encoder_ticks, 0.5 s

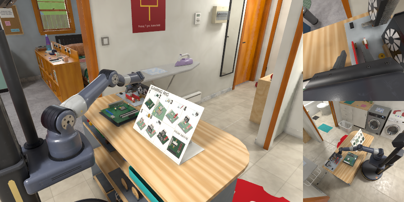R joints -25 81 19 45 65 100, 680 441 90, 1 71 -71, 100 1 2, 49. Torso joints 521. Base. Camera -51 -846 666, 54 73 -42, 80 -60 -2
1767,2966,2266,2558,2790,3183,49,521,0,0,2048

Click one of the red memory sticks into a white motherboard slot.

1767,2966,2266,2557,2790,3184,49,521,0,-4,2044
